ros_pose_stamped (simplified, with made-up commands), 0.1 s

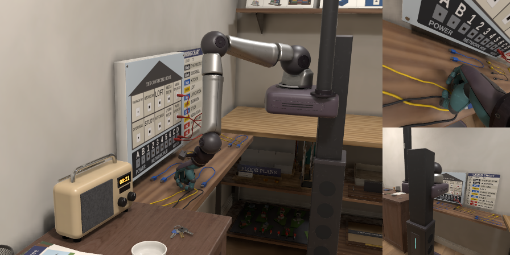R 408 299 4, 2 4 -100, 85 -53 0, 8, tips 18 31 107, 18 64 108, 6 44 74, -10 40 66, -22 39 59. Base. Camera -117 1757 624, 32 -92 -24, -94 -33 1
pose: {position: {x: 0.4084, y: 0.2994, z: 0.0044}, orientation: {x: -0.873, y: -0.486, z: -0.021, w: 0.013}}
gripper: {position: 0.0081}
thumb: {thumb_x: 0.0175, thumb_y: 0.0307, thumb_z: 0.1066}
index: {index_x: 0.0177, index_y: 0.0638, index_z: 0.1080}
middle: {middle_x: 0.0063, middle_y: 0.0437, middle_z: 0.0739}
ring: {ring_x: -0.0099, ring_y: 0.0403, ring_z: 0.0661}
little: {little_x: -0.0216, little_y: 0.0394, little_z: 0.0594}
base: {forward: 0.0000, left: 0.0000, turn_left: 0.000}

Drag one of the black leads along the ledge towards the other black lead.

pose: {position: {x: 0.4089, y: 0.2994, z: -0.0045}, orientation: {x: -0.873, y: -0.486, z: -0.022, w: 0.013}}
gripper: {position: 0.0078}
thumb: {thumb_x: 0.0176, thumb_y: 0.0305, thumb_z: 0.1067}
index: {index_x: 0.0175, index_y: 0.0630, index_z: 0.1080}
middle: {middle_x: 0.0061, middle_y: 0.0439, middle_z: 0.0735}
ring: {ring_x: -0.0100, ring_y: 0.0404, ring_z: 0.0653}
little: {little_x: -0.0217, little_y: 0.0396, little_z: 0.0589}
base: {forward: -0.0001, left: 0.0000, turn_left: 0.000}
